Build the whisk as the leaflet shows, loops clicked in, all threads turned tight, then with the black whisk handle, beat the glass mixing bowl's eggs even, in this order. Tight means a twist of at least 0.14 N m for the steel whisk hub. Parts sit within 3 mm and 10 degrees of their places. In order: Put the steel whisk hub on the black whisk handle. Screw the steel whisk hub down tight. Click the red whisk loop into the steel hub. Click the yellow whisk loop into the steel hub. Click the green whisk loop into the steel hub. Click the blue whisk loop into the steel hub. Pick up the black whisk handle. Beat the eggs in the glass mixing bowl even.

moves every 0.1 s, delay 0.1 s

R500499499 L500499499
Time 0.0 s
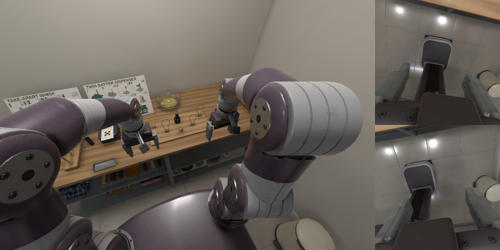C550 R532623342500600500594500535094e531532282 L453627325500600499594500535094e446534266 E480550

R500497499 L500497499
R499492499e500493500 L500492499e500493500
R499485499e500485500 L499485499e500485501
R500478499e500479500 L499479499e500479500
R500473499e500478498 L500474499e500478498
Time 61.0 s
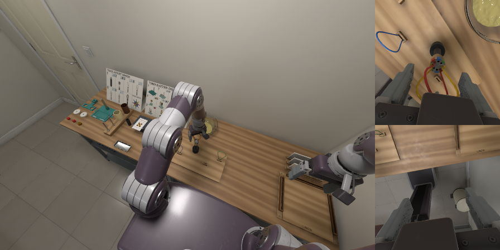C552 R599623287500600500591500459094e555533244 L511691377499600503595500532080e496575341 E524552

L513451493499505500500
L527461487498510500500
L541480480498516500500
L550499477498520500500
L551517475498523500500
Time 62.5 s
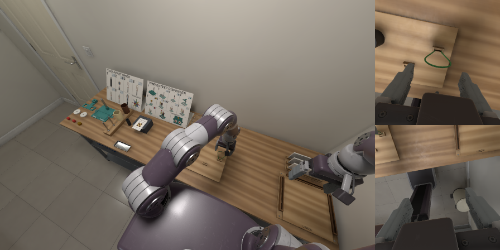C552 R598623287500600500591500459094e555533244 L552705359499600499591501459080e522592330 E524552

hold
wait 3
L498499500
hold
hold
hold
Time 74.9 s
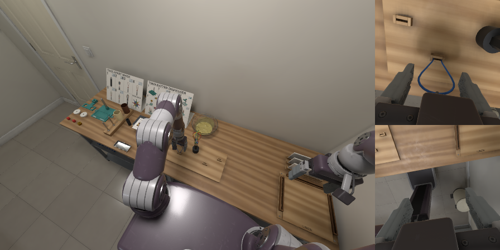C552 R599623287500600500591500459094e555533244 L481722372498600496591500460080e480600352 E524552

L500517498
L500508499
hold
hold
L500499499500500500460
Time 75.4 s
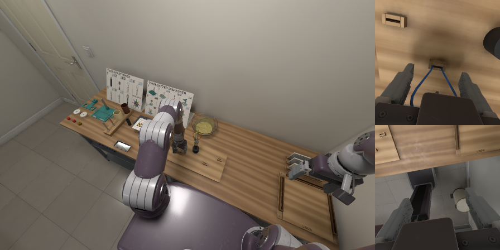C552 R599623287500600500591500459094e556533244 L481728372498600497591500459080e480604353 E524552

L500499499500500500460
L500499499500500500460
L500499499500500500490
L500499499500500500490
L500499499501500500490
hold
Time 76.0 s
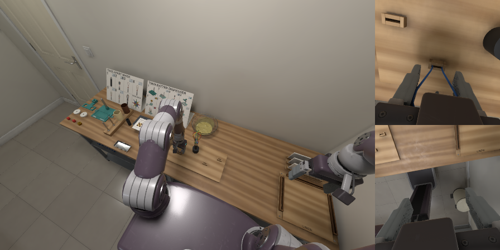C552 R599623287500600500591500459094e556533244 L482728372498600497591501460058e480604353 E524552

hold
hold
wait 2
L500484500500499500500
L501468500500495500500
L504456500500481500500
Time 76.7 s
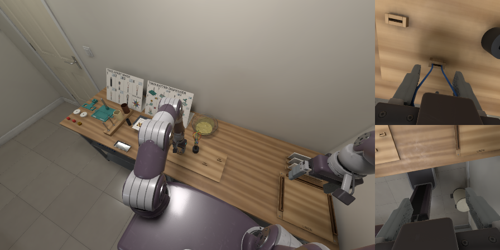C552 R599623287500600500591500459094e556533244 L482724372498600498592501461058e480602352 E524552

L506451500500466500500
L507448500500459500500
L507447500500458500500
L508447500500457500500
L508447501500456500500
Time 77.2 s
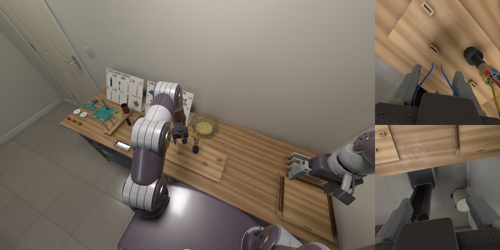C552 R599623287500600500591500459094e556533244 L485695373499600498595501530058e480575344 E524552

L508447500499456500500
L508448500499457500500
L511451501500457500500
L515456502500457500500
L521465503500457500500
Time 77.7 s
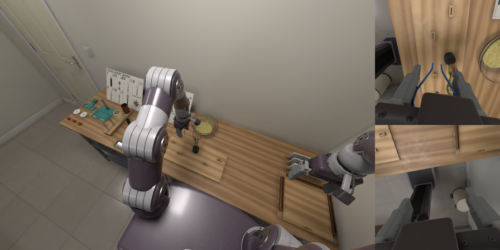C552 R599623287500600500591500459094e556533244 L491670374500600499546501589058e481558333 E524552

L528473505500456500500
L535483506500457500500
L538491507500460500500
L533497505501468500500
L525500503501478500500
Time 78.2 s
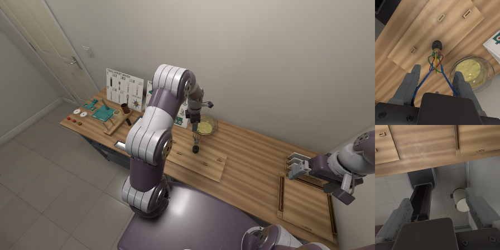C552 R599623287500600500591500459094e555533244 L508662378499600499475500597058e489557331 E524552

L513500501501489500500
hold
L499499499500500499500
hold
hold
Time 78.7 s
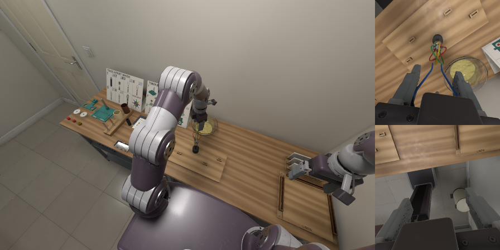C552 R599623287500600500591500459094e555533244 L511662378499600500466500594058e491558332 E524552

L498511499500500502500
L497525498500499503500
L497536498
L498542499
L499543499
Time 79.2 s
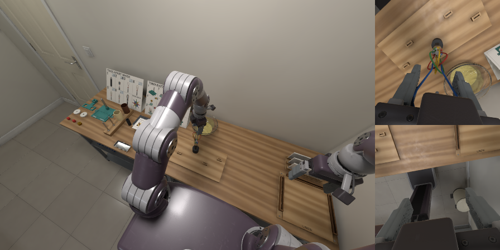C552 R599623287500600500591500459094e555533244 L510676378496600499465500594058e493567337 E524552

L499542498
L499532499
L499521499
L500510500
L499503499
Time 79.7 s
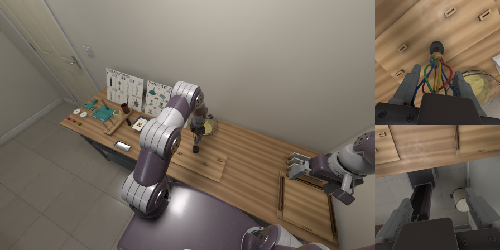C552 R599623287500600500591500459094e555533244 L510691378497600499465500594058e496577342 E524552

hold
hold
L500503499
L501507499
L501510499
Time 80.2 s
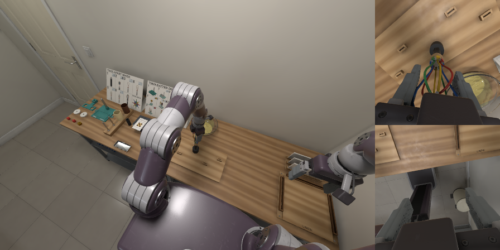C552 R599623287500600500591500459094e555533244 L510693378497600499465500594058e496578342 E524552

L500509499
L499505499
L499501499
hold
hold
hold
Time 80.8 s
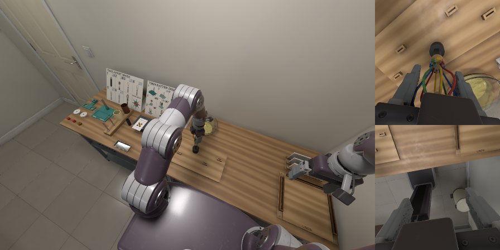C552 R599623287500600500591500459094e555533244 L511696378497600499465499594058e497581343 E524552

L499503499
L499507499
L499509499
L499508499
L499511499
L499512499
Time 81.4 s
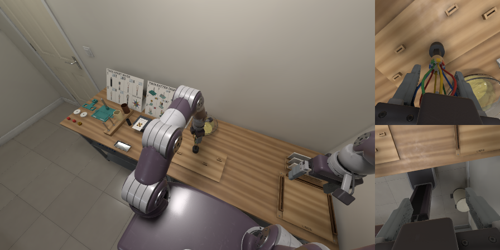C552 R599623288500600500591500459094e556533245 L511698379497600500465499594058e497583345 E524552

L498512498
L498511498
L498506498
L498502498
L498498499
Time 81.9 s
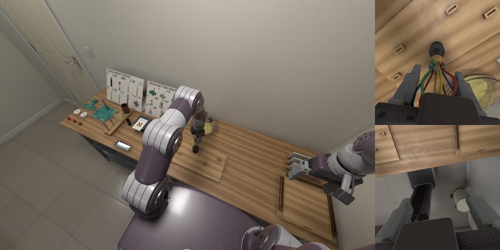C552 R599623288500600500591500459094e556533245 L511698379497600500465499594058e497582344 E524552

L498495498
L498494498
L499494498
hold
hold
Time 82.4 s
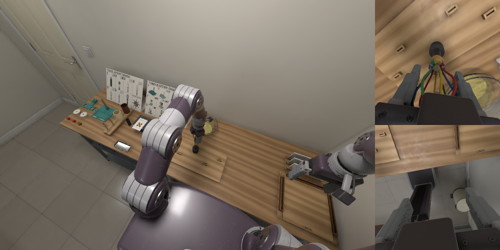C552 R599622287500600500591500459094e555533244 L511696378497600500465499594058e497581343 E524552

hold
L499502499
L499504499500500500522
L499503499
hold
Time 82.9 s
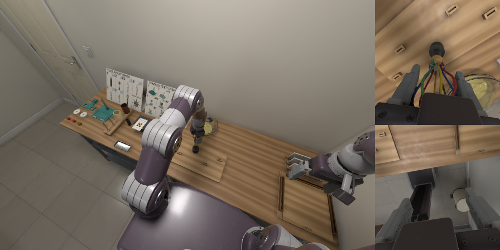C552 R599623287500600500591500459094e555533244 L511698378497600500465499594080e497582343 E524552

hold
hold
hold
L499499499500507500514
L499498499500516500500
L499496498500527500500
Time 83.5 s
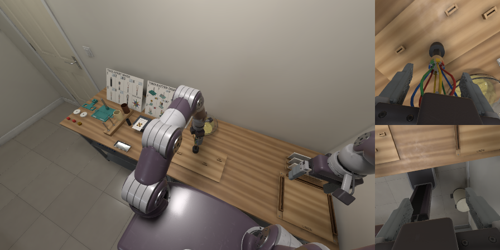C552 R599623287500600500591500459094e555533244 L510697378497600500468499595094e497582343 E524552

L499494498500536500500
L499494497499540500500
L499494498499541500500
L499495498499541500500
L498495498500541500500
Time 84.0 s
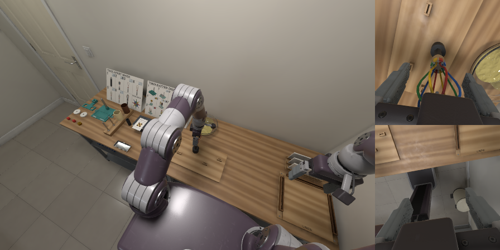C552 R599623287500600500591500459094e555533244 L510695378497600501531500595094e496580342 E524552

L498495497500541500500
L499495497499542500500
L499496497499542500500
L498496497499542500500
L498496497499541500500
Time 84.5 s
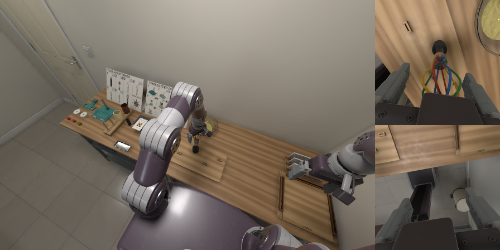C552 R599623287500600500591500459094e555533244 L510693377499600501591501541094e495577341 E524552

L499496497499541499500
L499497497500542499500
L498497496501540500500
Re500501500 L495496491509529498500e497486495
L493496485517517494500
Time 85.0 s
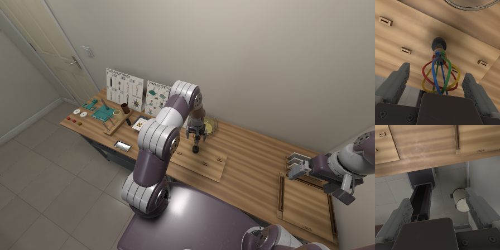C552 R599623287500600500591500459094e555533244 L509692375501600502595500469094e494573340 E524552

L490500479524508490500
L488506475528503487500
L488512478529500487500
L492518483530499486500
L496526493530499486500
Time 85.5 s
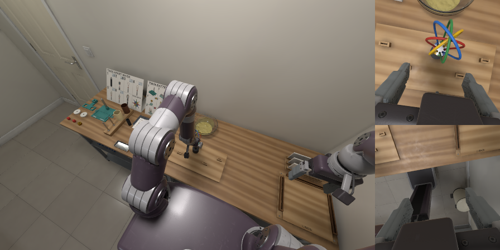C552 R599623288500600500591500459094e556533245 L505695365521586546591500459094e493579337 E524552

L500532501530500486463
L503537508530500486500
L504538510529500486500
L504533509524500488500
L503523507517500492500
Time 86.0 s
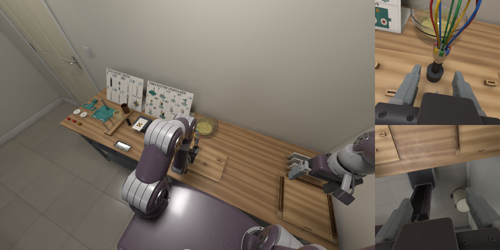C552 R599623287500600500591500459094e555533244 L506713368537546581591500459057e493624337 E524552

L501512503509500496500
L500505500503500498500
L500501500
hold
hold
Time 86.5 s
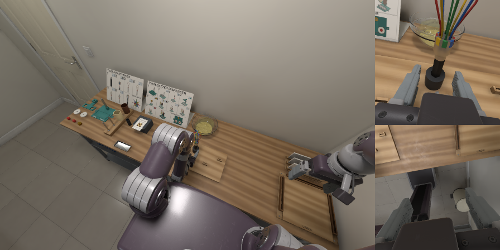C552 R599623288500600500591500459094e555533244 L507717369539534586591500459057e492632335 E524552

hold
L505503510500500500495
L511507521
L513509525
L511509523
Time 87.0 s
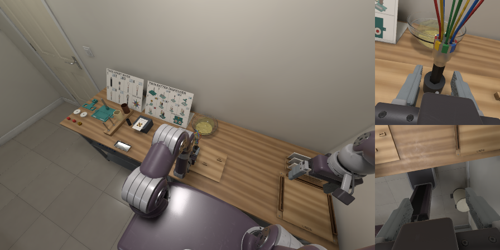C552 R599623288500600500591500459094e556533244 L510720376539534586591500459052e492632336 E524552

L510507521
L508506517
L504503509
L501500502
hold
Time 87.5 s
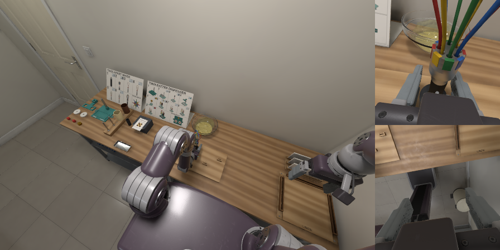C552 R599623287500600500591500459094e555533244 L514723384539534586591500459052e493635337 E524552

L499499499499500500460
L499499499500500500460
L500499500500500500460
hold
hold
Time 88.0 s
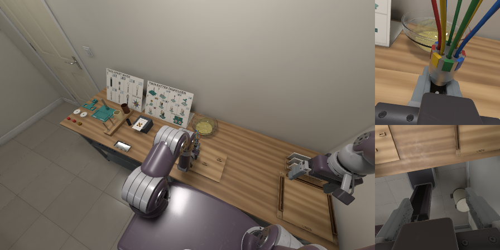C552 R599623287500600500591500459094e556533244 L514723384539535585591500459025e493634337 E524552

hold
L499489499
L499477499
L500471499
L500467499502500501500
L500457500506504507500
